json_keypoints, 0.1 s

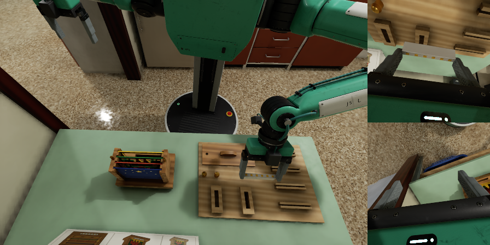R 344 -386 337, 0 0 -100, 0 100 0, 110. L 569 260 116, 48 10 -87, -19 98 0, 99. Base. Camera 768 83 656, -51 -15 -85, -25 97 -2
{"right": {"points": [344.1, -386.1, 456.8, 343.9, -451.1, 336.8, 343.9, -321.1, 336.7]}, "left": {"points": [511.2, 248.6, 220.8, 557.5, 318.4, 116.3, 580.0, 201.6, 115.9]}, "base": [0.0, 0.0, 0.000]}

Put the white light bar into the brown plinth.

{"right": {"points": [345.4, -387.1, 456.1, 345.1, -452.1, 336.1, 345.1, -322.1, 336.2]}, "left": {"points": [513.1, 197.4, 243.8, 560.4, 262.7, 139.5, 581.0, 155.7, 138.8]}, "base": [0.0, 0.1, 0.000]}
